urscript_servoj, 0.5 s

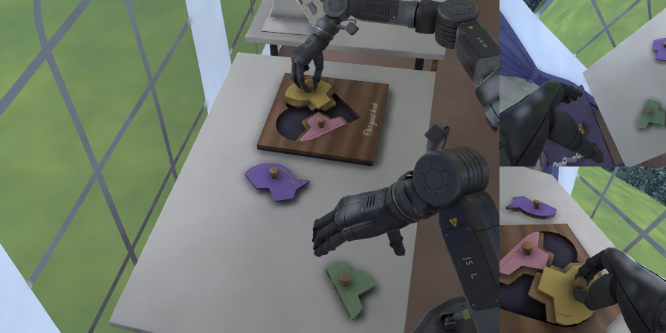R joints -42 90 50 63 131 -69 -50, 437 -613 854, 1 25 -97, 94 32 9, 10, tips 15 33 125, 24 60 126, 6 56 125, -10 42 58, -22 41 53. L joints 128 39 -68 102 93 -97 47, 460 118 1143, 1 0 -100, -94 34 0, 96, tips 15 12 123, 21 -106 124, 4 -106 125, -13 -107 122, -28 -104 102. Torso joints 174. Base. Camera 602 637 1905, 1 -68 -73, -99 8 -9
servoj([-0.7281, 1.5684, 0.8644, 1.1026, 2.2951, -1.1980, -0.8775]) # right
rq_move(227) # right
set_thumb([0.015, 0.033, 0.125]) # right
set_index([0.024, 0.060, 0.126]) # right
set_middle([0.006, 0.056, 0.125]) # right
set_ring([-0.010, 0.042, 0.058]) # right
set_little([-0.022, 0.041, 0.053]) # right
servoj([2.2286, 0.6797, -1.1851, 1.7879, 1.6224, -1.6990, 0.8182]) # left
rq_move(0) # left
set_thumb([0.015, 0.012, 0.123]) # left
set_index([0.021, -0.106, 0.124]) # left
set_middle([0.004, -0.106, 0.125]) # left
set_ring([-0.013, -0.107, 0.122]) # left
set_little([-0.028, -0.104, 0.102]) # left
set_torso([0.174])
set_base([0.000, 0.000, 0.0000])

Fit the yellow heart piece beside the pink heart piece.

servoj([-0.7540, 1.5892, 0.8335, 1.0684, 2.3530, -1.1847, -0.9247]) # right
rq_move(255) # right
set_thumb([0.017, 0.040, 0.123]) # right
set_index([0.023, 0.054, 0.124]) # right
set_middle([0.006, 0.056, 0.124]) # right
set_little([-0.021, 0.041, 0.053]) # right
set_base([0.000, 0.000, -0.0001])
